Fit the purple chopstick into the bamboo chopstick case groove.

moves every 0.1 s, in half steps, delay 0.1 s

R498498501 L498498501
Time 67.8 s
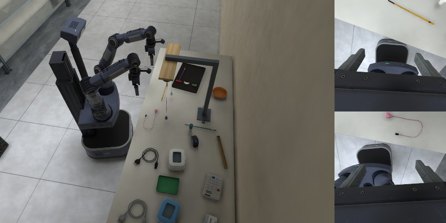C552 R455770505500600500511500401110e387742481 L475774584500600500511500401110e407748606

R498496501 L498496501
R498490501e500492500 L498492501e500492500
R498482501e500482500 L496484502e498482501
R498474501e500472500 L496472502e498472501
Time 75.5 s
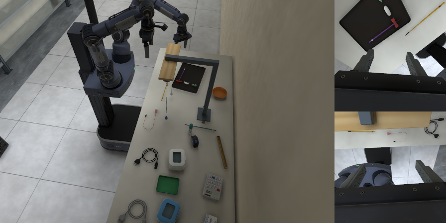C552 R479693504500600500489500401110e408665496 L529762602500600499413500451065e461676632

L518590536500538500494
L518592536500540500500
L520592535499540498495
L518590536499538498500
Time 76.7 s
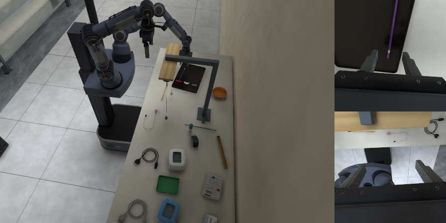C552 R479693504500600500489500401110e407665496 L541817623499600498404500528054e486706644

L503524510
L501510506
L499502503502500499500
hold
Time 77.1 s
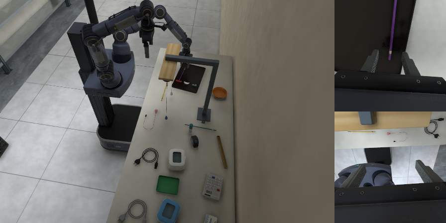C552 R479693504500600500489500401110e407665496 L542822625499600498405500531051e488710645

L497498499
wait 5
L497496499
hold
hold
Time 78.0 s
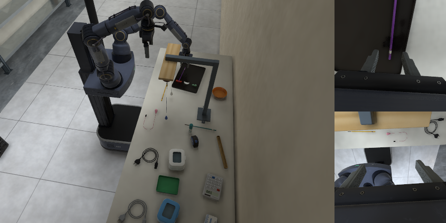C552 R479693504500600500489500401110e407665496 L542822625500600498405500532051e488710645

hold
L495514494498500501483
L492530488
L491544487498500501500
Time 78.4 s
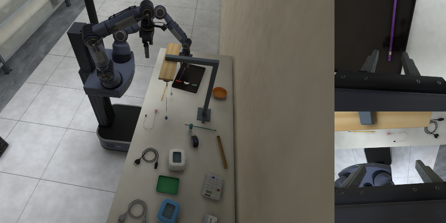C552 R479693504500600500489500401110e407665496 L542824624499600498405500532051e488711645

L494546488497502499500
L496538493
L497524499
L498510501
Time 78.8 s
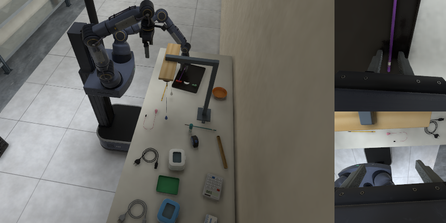C552 R479693504500600500489500401110e407665496 L541832622499600496405500532034e491716644

hold
hold
L497498499500500500466
hold
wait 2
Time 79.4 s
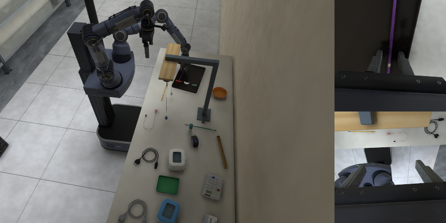C552 R479693504500600500489500401110e407665496 L541833622499600496405500532034e491717644

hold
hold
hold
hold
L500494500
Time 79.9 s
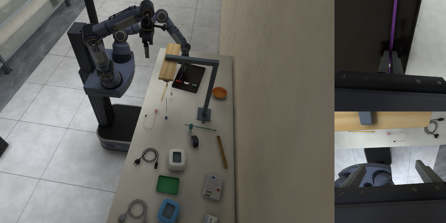C552 R479693504500600500489500401110e407665496 L541833622499600496405500532005e491717644

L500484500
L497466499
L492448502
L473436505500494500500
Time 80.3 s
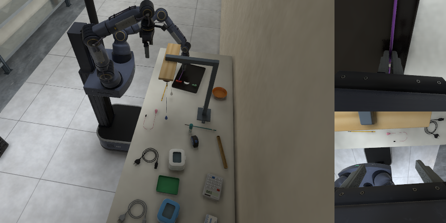C552 R479693504500600500489500401110e407665496 L541829622499600497405500532006e490715644

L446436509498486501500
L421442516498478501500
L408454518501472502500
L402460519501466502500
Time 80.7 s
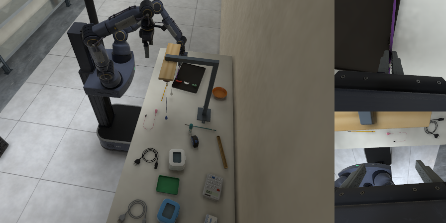C552 R479693504500600500489500401110e407665496 L529817625500600496402501521006e482701647

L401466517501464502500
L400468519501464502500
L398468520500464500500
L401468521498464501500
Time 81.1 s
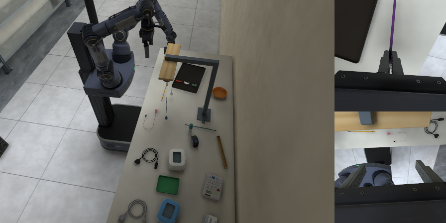C552 R479693504500600500489500401110e408665496 L511811628500600496400500499006e471687647

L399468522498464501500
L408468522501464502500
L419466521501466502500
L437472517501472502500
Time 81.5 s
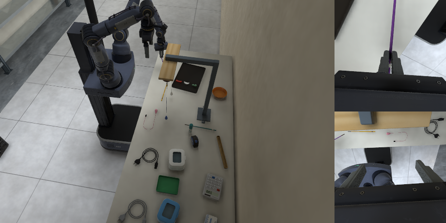C552 R479693504500600500489500401110e408665496 L490803633501600496404500471006e456676648

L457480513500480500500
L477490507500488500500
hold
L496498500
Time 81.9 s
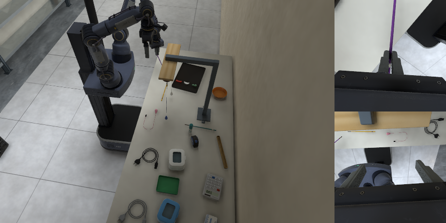C552 R479693504500600500489500401110e408665496 L482800635502600496409500458006e447672649

hold
hold
B500498499
B501493496
B501485492
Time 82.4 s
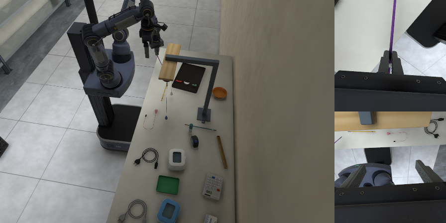C552 R479693504500600500489500401110e408665496 L482800635502600497409500458006e447672649

B501476487
B501467482
B502459478
B503453474
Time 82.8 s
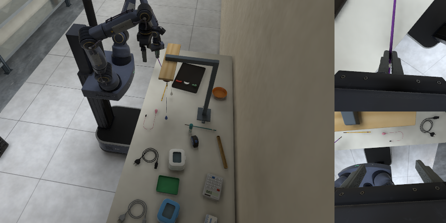C552 R476693492500600500486500401110e404665486 L483800623501600496408500462006e449672638

B503445470
B502440467
B502435465
B502431462
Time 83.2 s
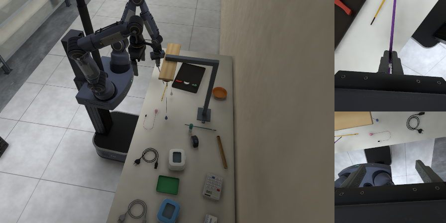C552 R469693468500600500479500402110e396665464 L485800598501600496405500468006e452672612

B502427461
B502426460
B503424459
B503425458
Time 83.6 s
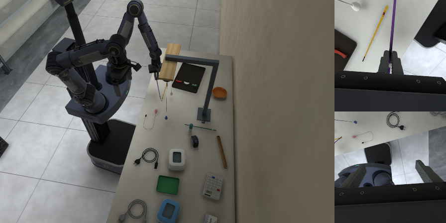C552 R452693428500600500467500405110e380665436 L484800555501600496402500480006e453672576

B502425459
B502426460
B502431463
B502433463
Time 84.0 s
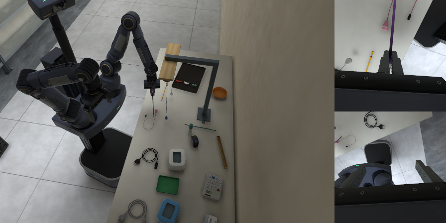C552 R431693391500600500457500410110e362665408 L478800514500600496400500491006e450672539

B502439466
B502444469
B502452474
B502459478
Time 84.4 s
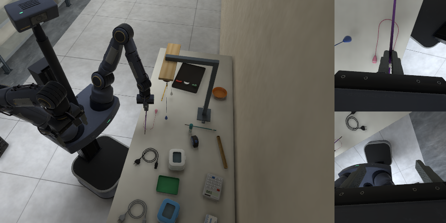C552 R411693363500600500448500415110e343665386 L469800480500600496400500501006e444672508

B502466481
B502475486
B501482490
B501491495
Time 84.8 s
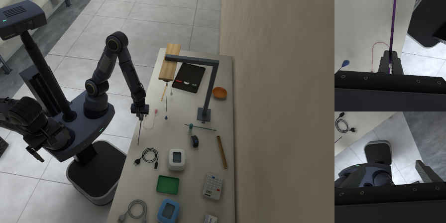C552 R399693349500600500444500417110e332665375 L464800463500600496400500506006e439672491

B504499494
B513504484
B525506469
B538508454
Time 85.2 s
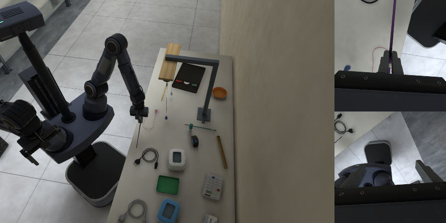C552 R396692345500600500441500419110e331665373 L464800457500600496400500509006e441672486

B548510441
B555512432
B560512425
B562512423
